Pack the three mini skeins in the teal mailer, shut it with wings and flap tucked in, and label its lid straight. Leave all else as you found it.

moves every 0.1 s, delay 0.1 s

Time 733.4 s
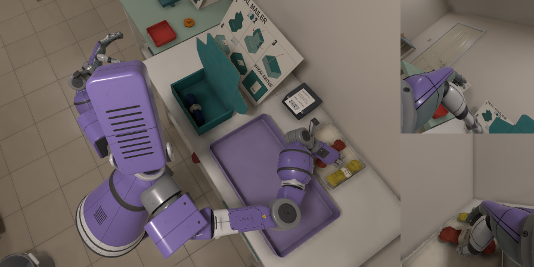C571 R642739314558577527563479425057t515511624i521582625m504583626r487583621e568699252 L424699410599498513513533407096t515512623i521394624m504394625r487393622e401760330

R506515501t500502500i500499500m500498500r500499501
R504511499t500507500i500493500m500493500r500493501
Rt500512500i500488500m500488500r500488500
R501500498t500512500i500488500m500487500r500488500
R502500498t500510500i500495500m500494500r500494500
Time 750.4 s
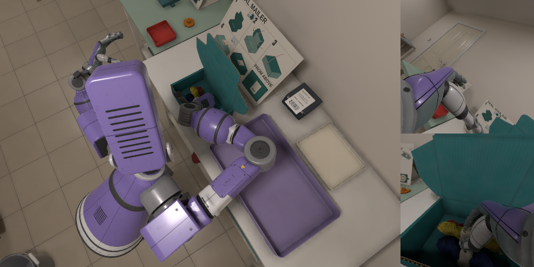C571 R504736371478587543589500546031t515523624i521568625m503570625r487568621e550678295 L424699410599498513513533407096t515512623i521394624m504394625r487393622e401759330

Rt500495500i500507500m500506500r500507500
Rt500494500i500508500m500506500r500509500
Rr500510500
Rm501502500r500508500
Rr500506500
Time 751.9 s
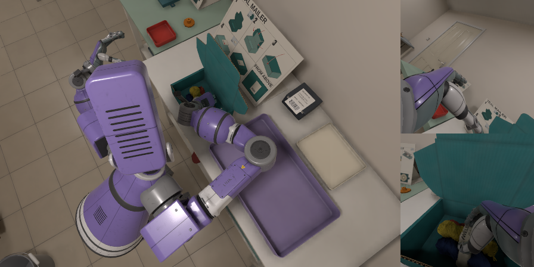C571 R505731370481590540587497549046t515516624i521577625m504577625r487579622e550672293 L427698412599502510509535407096t515508624i521397625m504395625r488396622e399758334

R512456479493490488500e504459476 L533491517503508510500t500495500i500507500m500505500r500505500
R517457473494491489500e508464468 L536490518503508512500m500505500r500505500
R520461469494492491500e511473463 L535491517503508512500t500495500i500505500m500505500r500505500
R524464467495493493500e514478455 L536492517503508512500t500496500i500503500m500505500r500505500
R526469466497494495500t500502500r500499500e515485450 L536493517502508511500t500495500i500506500m500505500r500505500
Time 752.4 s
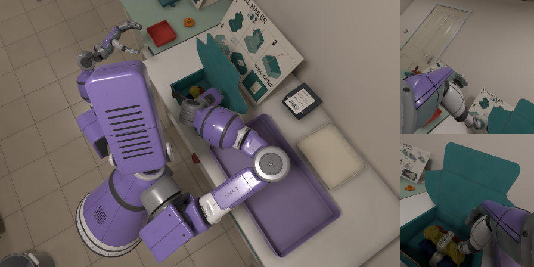C571 R513710356494596528577487563046t515516624i521577625m504577625r487578622e555655276 L444695420598522495487539409083t515502624i521405625m504402625r488403622e394749352

R530472465499494497500t500506500i500497500m500498500e516494445 L537493518502508512500t500495500m500505500r500505500
R532475466500495498500t500500501i500501500m499500500r500498500e517505444 L536493517503507512500t500495500i500506500m500505500r500505500
R536478467501497500500t500504500i500498500m500498500 L537494517503507512500t500495500i500504500m500505500r500505500
R539482469502498501500t500501500i500499500 L537495517502508511500t500495500i500506500m500505500r500505500
R543483470503499503500t500503499i500499500m500499500r500498500 L539494518502508512500t500496500m500505500r500505500
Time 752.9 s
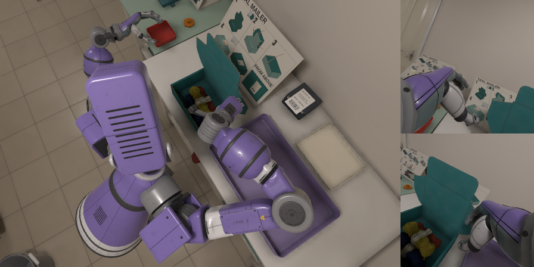C571 R531696338495596527571484569041t515520625i521575625m504576625r487576622e563658245 L464692429589543482465538414067t515494624i521413625m504410625r488411622e392733370

R546486472505500505500t500507499i500497500m500498500r500497500 L539494517503508512500t500496500i500506500m500505500r500505500
R549488475507501506500t500499500i500501500m499500500e497523445 L539495517503507512500t500496500i500505500m500505500r500505500
R548492480507502507500t500503500i500498500m500498500r500498500 L537496516502507511500t500496500i500505500m500505500r500505500
R540495486507502507500t500498500i500499500m500499500 L530497513502506509500t500496500i500505500m500505500r500505500
R534497491507503506500t500501500i500499500 L524498512502504507500t500496500m500505500r500505500
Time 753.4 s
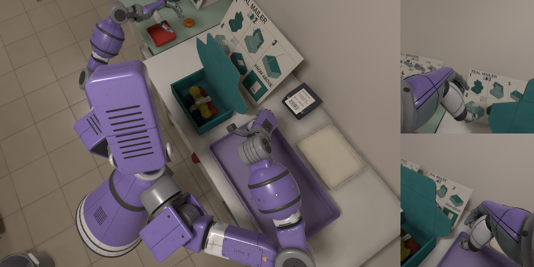C571 R555689326486592537573484567035t515523624i521573625m504574625r487573622e562670219 L483690437574562472445531423053t515488624i521422625m504418625r488419622e394708386

R531498493506503506500t500505499i500497499m500498499r500498500 L522498512501503506500t500496500i500504500m500505500r500505500e521482515
R534499494507503507500t500500501i500497500m500497500 L524497513501504507500t500496500i500504500m500505500r500505500e537495517
R536500495508504508500t500502500i500499500m500499500 L528497512501505508500t500496500m500505500r500504500e549499518
R539501496508504508500t500499501i500500501m500499501r500498500 L531497512502505509500t500496500i500504500m500505500r500505500
R544501498506502505500t500501500 L534497513502506510500t500496500i500504500m500505500r500505500
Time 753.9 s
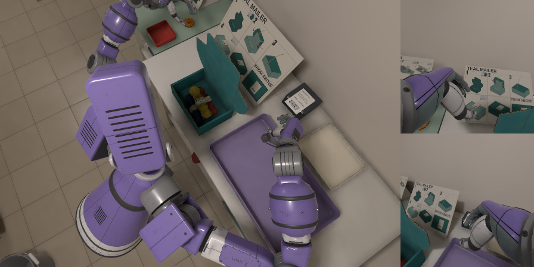C571 R573688323477583550578486560031t515525624i521571625m504571625r487571622e561676212 L496690444562572467434523428040t515482624i521428625m504426625r488426622e414702395

R548502499t500506499i500497500m500498500 L535497514502507510500t500496500m500504500
R544502501t500501500i500499500 L531497512502506509500t500495500
R533501502500501500500t500498500i500499500e503498508 L523498509501504507500t500495500i500502500
R517500501m500499500 L512498504t501487497i500508499m500504499
L503499501501500501500t500497500i500501500m500501500
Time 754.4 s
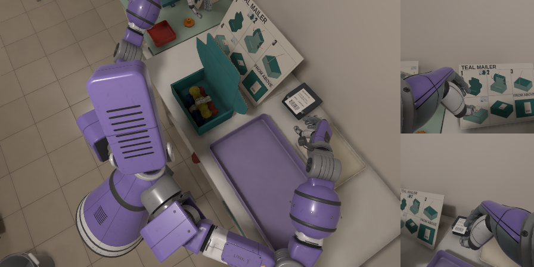C571 R594689324474581553580487559028t515526624i521569625m504570625r487569621e563677215 L510689449546580462424513436028t515475624i521432625m504431625r488431622e436691398

Lt499503500i500497500m500499500
Lt499506501
B499500500
B497503499
B492508497
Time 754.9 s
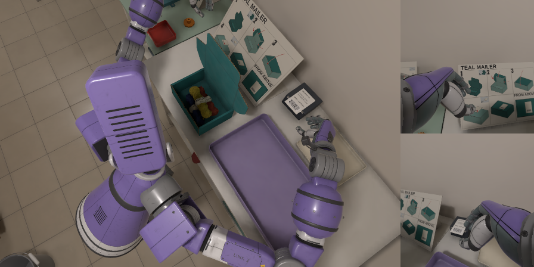C571 R594689323475581553580486559029t515525624i521569625m504569625r487569621e562677215 L510689449546581463424514436029t515475624i521431625m504431625r488431622e436691398

B487513495
B482518494
B477524492
B473528490
B471531489
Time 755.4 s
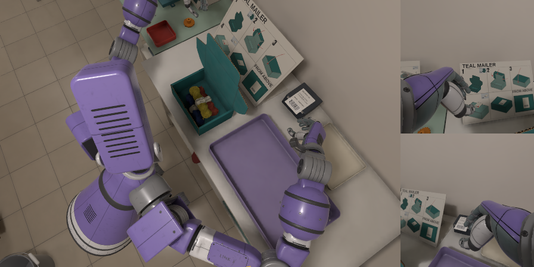C571 R582689321476581554581486557029t515525624i521569625m504569625r487569621e546677214 L502689449545581462423514438029t515475624i521431625m504431625r488431622e425691400

B468534489
B466536488
B464537487
B465537487
B465538487
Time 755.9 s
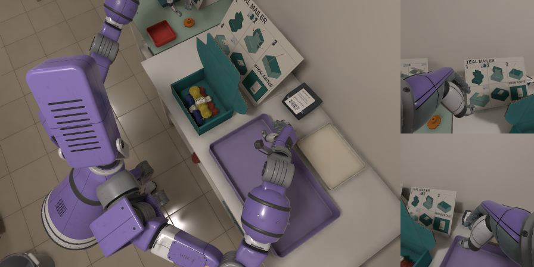C571 R559689319479581555584486553029t515525624i521569625m504569625r487569621e518677213 L483689451543581460420514441029t515475624i521431625m504431625r488431622e405691405

B465537487
B467534488
B470531489
B473528491
B477525492
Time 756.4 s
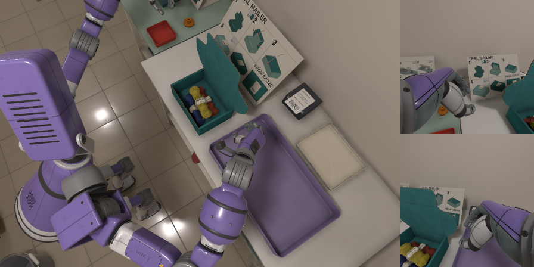C571 R536689318481581556586486549029t515525624i521569625m504569625r487569621e491677214 L467689452542581458418514445029t515475624i521431625m504431625r488431622e386691410

B481520493
B486515495
B491509497
hold
hold
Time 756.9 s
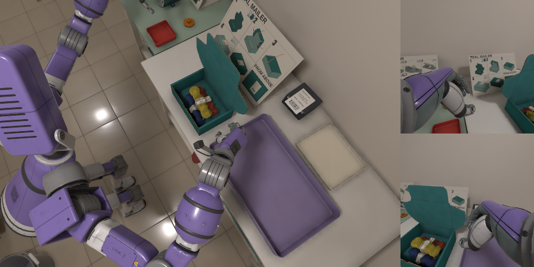C571 R525689318482581556587486548029t515525624i521569625m504569625r487569621e480677215 L459689454541581458417514446029t515475624i521431625m504431625r488431622e379691412

hold
R506499505 L509501493497501497500
R511497511 L518501486493502494500
R517496516 L529501480492502493500
R522495519 L536500475492502493500
